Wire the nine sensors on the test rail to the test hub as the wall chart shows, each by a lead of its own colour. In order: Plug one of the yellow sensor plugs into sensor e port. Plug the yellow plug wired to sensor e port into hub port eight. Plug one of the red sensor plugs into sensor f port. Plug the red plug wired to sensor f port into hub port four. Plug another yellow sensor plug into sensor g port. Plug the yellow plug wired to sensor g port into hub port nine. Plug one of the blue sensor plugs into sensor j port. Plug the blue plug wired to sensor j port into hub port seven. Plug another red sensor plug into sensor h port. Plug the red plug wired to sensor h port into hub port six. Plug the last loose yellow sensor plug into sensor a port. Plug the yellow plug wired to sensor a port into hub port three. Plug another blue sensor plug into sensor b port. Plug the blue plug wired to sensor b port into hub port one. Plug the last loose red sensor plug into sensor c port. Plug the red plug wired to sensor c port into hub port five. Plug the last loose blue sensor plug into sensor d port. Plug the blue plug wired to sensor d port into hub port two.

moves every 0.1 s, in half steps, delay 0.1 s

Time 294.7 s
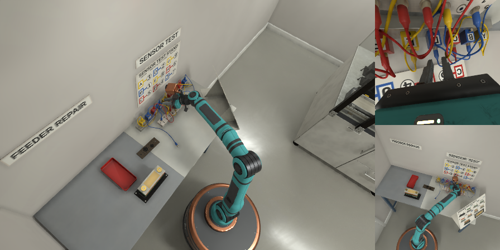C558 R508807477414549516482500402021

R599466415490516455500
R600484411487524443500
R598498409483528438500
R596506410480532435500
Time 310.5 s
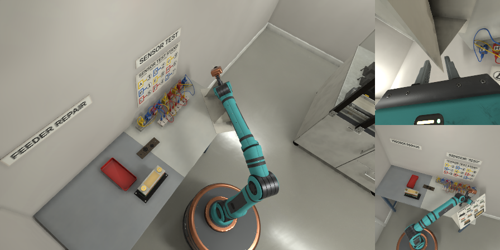C558 R602773496518562576416550479035

R501498498500502500487
R501498498
hold
R501498498500500500500
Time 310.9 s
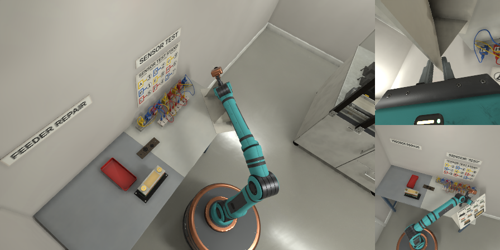C558 R603774496518562576416550479022

hold
R501498498500500500478
hold
hold
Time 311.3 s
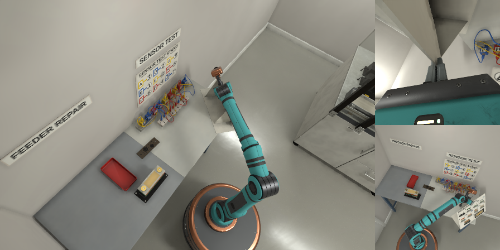C558 R603774496518562576416550479002

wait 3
R498488494
R495478489
R487466476
R477458461502502499500
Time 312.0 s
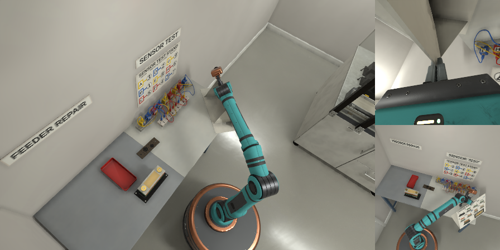C558 R602773496518563576416549479003

R464460441502506499500
R451466424502512499500
R438474407502522499500
R429484397501532498500
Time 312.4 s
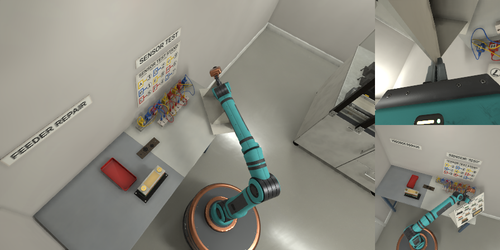C558 R598768490520563575415549482003

R423492390502540499500
R418496389502544499500
R415496390502546499500
R411494392502546499500
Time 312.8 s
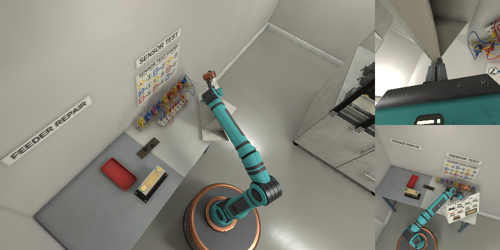C558 R588767476532563571413549495003

R408494396501546498500
R405494399501546498500
R401492402501546498500
R397494403500546500500
